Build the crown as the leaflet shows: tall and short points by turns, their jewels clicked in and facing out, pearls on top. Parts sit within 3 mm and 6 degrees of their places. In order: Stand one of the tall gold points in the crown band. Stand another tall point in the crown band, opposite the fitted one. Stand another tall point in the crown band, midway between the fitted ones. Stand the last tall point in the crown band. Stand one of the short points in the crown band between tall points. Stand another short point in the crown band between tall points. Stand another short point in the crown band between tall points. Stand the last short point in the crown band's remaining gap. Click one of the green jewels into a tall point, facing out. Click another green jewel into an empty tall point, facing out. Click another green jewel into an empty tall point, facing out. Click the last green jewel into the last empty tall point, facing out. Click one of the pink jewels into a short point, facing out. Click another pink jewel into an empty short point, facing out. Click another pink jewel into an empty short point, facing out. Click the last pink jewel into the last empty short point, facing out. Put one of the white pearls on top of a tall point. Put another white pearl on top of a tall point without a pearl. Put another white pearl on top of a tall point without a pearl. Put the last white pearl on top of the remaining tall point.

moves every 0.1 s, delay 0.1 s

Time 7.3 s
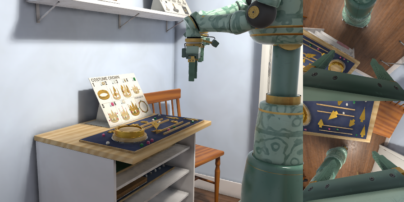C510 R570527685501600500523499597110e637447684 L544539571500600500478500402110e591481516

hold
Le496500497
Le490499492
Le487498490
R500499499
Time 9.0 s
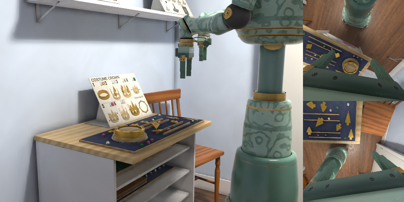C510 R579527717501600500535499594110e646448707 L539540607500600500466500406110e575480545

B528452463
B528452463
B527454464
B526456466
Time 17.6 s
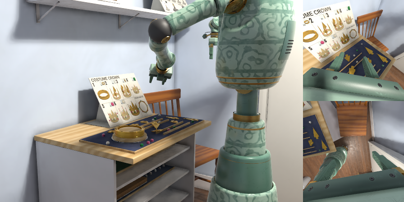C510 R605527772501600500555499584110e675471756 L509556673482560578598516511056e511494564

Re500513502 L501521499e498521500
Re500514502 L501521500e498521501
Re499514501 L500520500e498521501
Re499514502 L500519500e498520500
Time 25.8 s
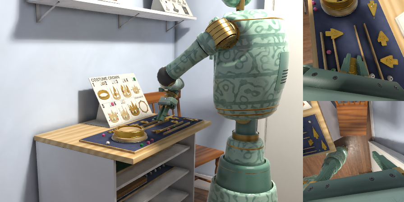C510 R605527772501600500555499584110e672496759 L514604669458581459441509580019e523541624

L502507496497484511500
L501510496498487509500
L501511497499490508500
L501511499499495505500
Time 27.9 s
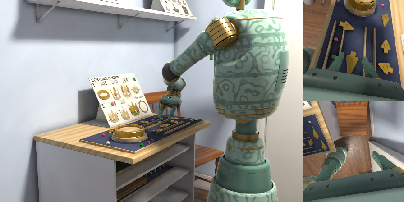C510 R605527772501600500555500584110e672496759 L519602673463580452421500561056e526537632

hold
hold
L500503499
L499507498500501500500
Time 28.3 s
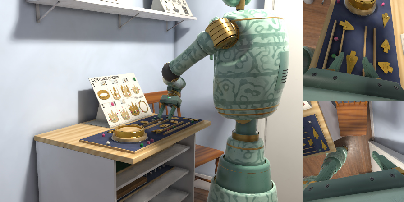C510 R605527772501600500555500584110e672496759 L519603673463580452421500561056e526537632

L498511496
L497514495
L497515496
L497514496501501500500
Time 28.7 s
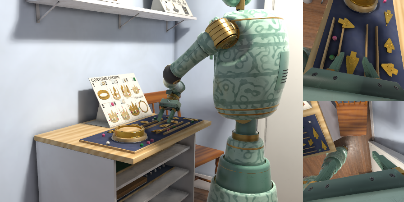C510 R605527772501600500555500584110e672496759 L518609672463580452421500561056e528540631

L498509497
L499505498
hold
L500501500
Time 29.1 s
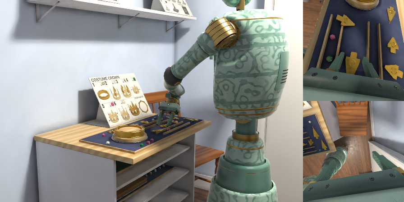C510 R605527772501600500555500584110e672496759 L517612671462580453422500562056e529541630

hold
L500501500500500500460
L500501500500500500460
L500501500500500500460
L501501499500500500490
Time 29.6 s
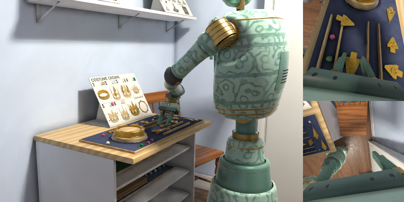C510 R605527772501600500555500584110e672496759 L517612671462580453422500562043e529541630

L501501499500500500490
L501501499500500500490
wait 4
L500493499501500499500
L499484498501502497500
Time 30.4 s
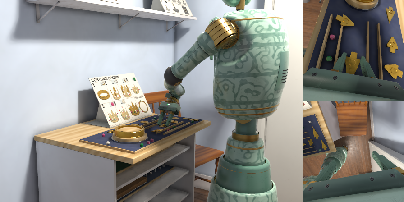C510 R605527772501600500555500584110e672496759 L517611671462580453422500562043e529541630

L496479494501508491500
L493478489502515485500
L490481486503522480500
L489485485504526479500
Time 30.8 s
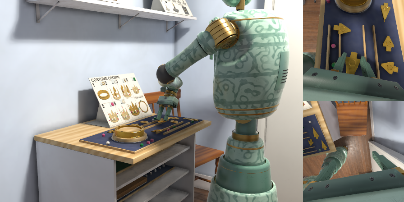C510 R605527772501600500555500584110e672496759 L515602668468587462435509575043e520538622

L489489484505528480500
L489490484505530481500
L488491483505532483500e492504459
L488491483504533485500
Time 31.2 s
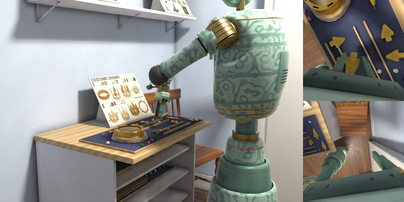C510 R605527772501600500555500584110e672496759 L510597661483596479478517596043e511538603

L488491483503535488500
L488491483502537490500
L488492483501538492500
L489493483499539494500
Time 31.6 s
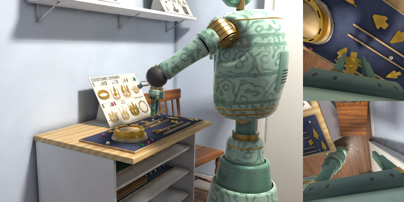C510 R605527772501600500555500584110e672496759 L505593654492599490533512593043e509538588

L489493483496539496500
L488493483493538497500
L488493483490537498500e498496497
L489494484488536500500
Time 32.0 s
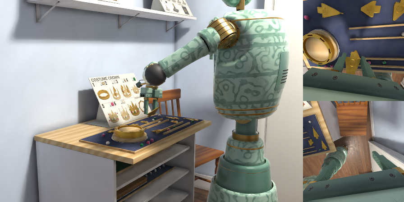C510 R605527772501600500555500584110e672496759 L500591646492599487580515558043e507535581

L490494485485534501500
L489494485482531501500
L490495486479528500500
L490496486477526500500e490483519
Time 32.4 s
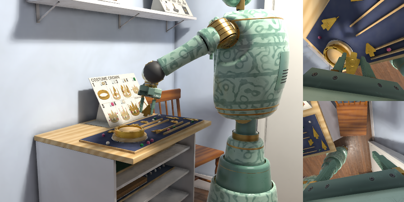C510 R605527772501600500555499584110e672496759 L495588639480593470597523507043e506533583

L490496487477524500500e487474523
L491496487476521500500e488472526
L492497487477517499500e492476527
L493499489479514499500e496480527
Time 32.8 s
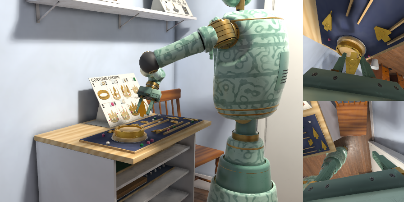C510 R605527772501600500555499584110e672496759 L491587634466578448592517465043e501523593

L493501491481512499500e499484525
L494503491484509498500e501490522
L495508492488506498500e503500513
L496512493493504499500
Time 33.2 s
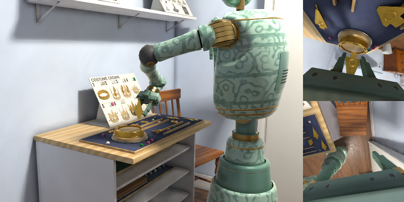C510 R605527772501600500555499584110e672496759 L488588629458563435585503448043e500517603

L498512495497502500500
L499508497499501500500
L500505499
hold
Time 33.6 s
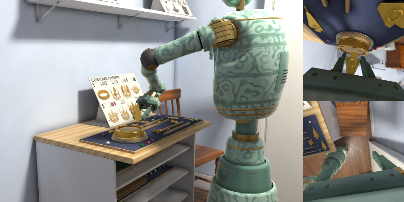C510 R605527772501600500555500584110e672496759 L487593628456560433584500445043e502520605

hold
L500499499
hold
hold
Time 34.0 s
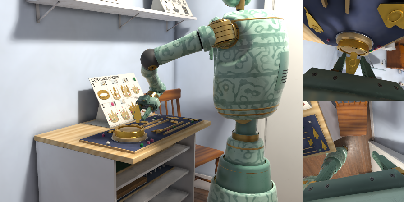C510 R605527772501600500555500584110e672496759 L487593628456560433584500445043e502521604

hold
L500503500501500500500
L500506500
L500506499501501500500
L500505500
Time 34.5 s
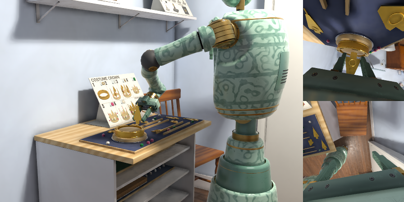C510 R605527772501600500555500584110e672496759 L486595628456560433584500445043e502522604

L501505500
L501505500
L500505499
L500504499
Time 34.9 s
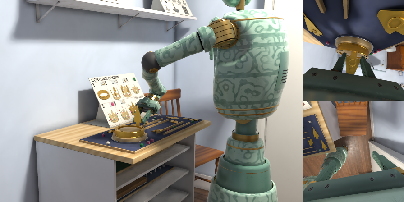C510 R605527772501600500555500584110e672496759 L486596628456560434583501445043e503524604

L500505499
L500506499
hold
hold
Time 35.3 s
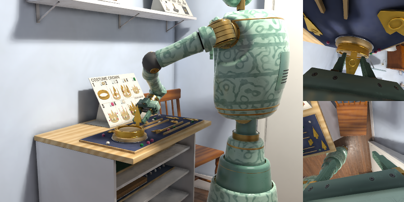C510 R606527772501600500555500584110e672496759 L486596628455559433583501445043e503524605

L500503499
L500501499
L501501500
hold
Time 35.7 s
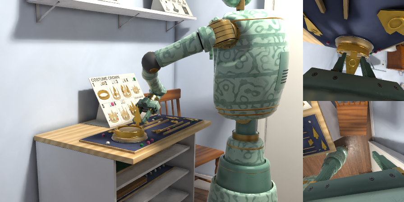C510 R605527772501600500555500584110e672496759 L486596628455560434583501445043e503524604

L500501500
L499501500
L499501499
L500501497
L501501497
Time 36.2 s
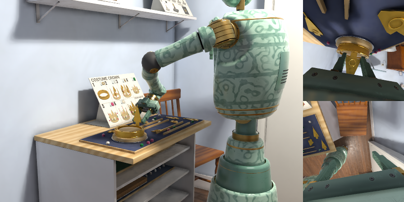C510 R605527772501600500555500584110e672496759 L486596628455560434583501445043e503524604

L502501499
L502501501
L500501501
L500501501
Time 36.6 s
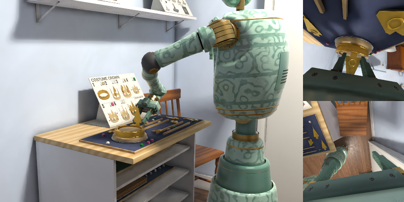C510 R605527772501600500555499584110e672496759 L487597627456561434583501445043e503524604

L500502500
hold
L500501500
hold
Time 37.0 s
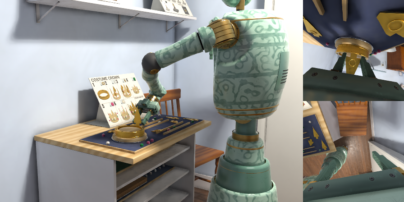C510 R605527772501600500555499584110e672496759 L486598628456561434583501445043e503525604

hold
hold
L500503500
L500506500
L501507499
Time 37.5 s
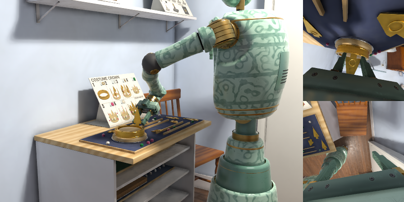C510 R605527772501600500555500584110e672496759 L486599628456561434583501445043e504526604

L500505500
L500503500
L500501500500500500510
hold
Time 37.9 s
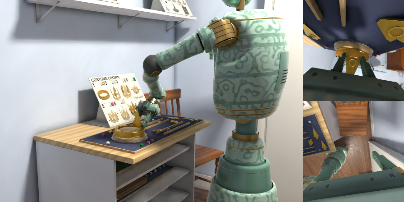C510 R605527772501600500555500584110e672496759 L486601628456561434583501445043e505527604

hold
hold
L501499500
L504495505
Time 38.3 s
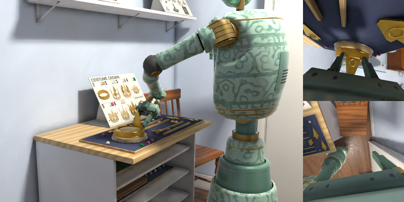C510 R605527772501600500555500584110e672496759 L486601628456561434583500445053e505527604

L506490511501498502500
L504487516506493508500
L499487517512487515503
L492491514516481521500
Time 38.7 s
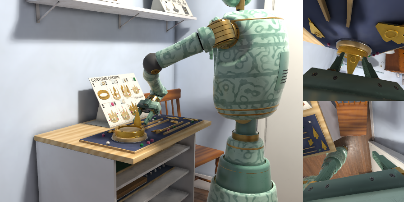C510 R605527772501600500555499584110e672496759 L488597632455561434586507449053e505525608

L487495509518478524500
L485497507519478524500
L485499505520477524500
L485499505520477524500
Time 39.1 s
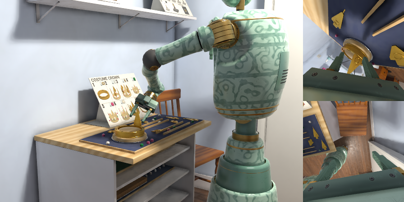C510 R605527772501600500555500584110e672496759 L483595637455563437587547484056e504521611

L485499505520477524500
L485500505520477524500
L486500504520477523500
L486500504520477523500
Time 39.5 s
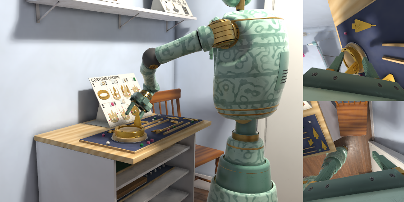C510 R605527772501600500555500584110e672496759 L476595639453565440561573531056e504520611

L486500504520476523500
L486501505521476522500
L486501505521476522500
L486502504521475522500
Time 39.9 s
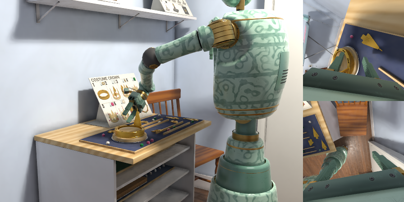C510 R605527772501600500555500584110e672496759 L470595641452567443517571569056e504520612

L486502505521475521500
L485502505521476521500
L484502505520476521500
L484503504519477519500
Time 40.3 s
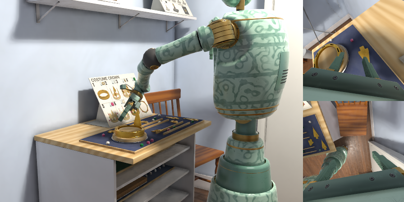C510 R605527772501600500555500584110e672496759 L462596644451569447462538584056e505521613

L486504504518479517500
L487507502515483514500
L489510500511488510500
L493510499506494506500
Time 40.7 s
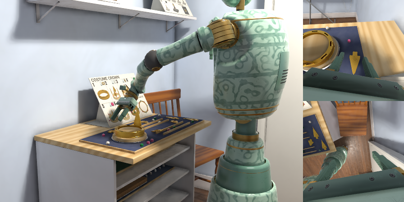C510 R605527772501600500555500584110e672496759 L457598645450570449434508575056e506523615

L496509498502498502500
L498505498
hold
hold
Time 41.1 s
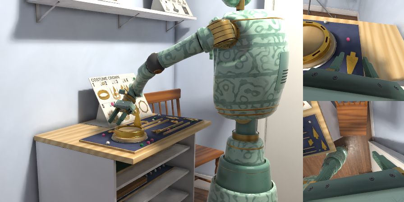C510 R605527772501600500555500584110e672496759 L454602644450570450430501571056e508526616

hold
L500500499
L500502499501500500500
L499505498
L497508497
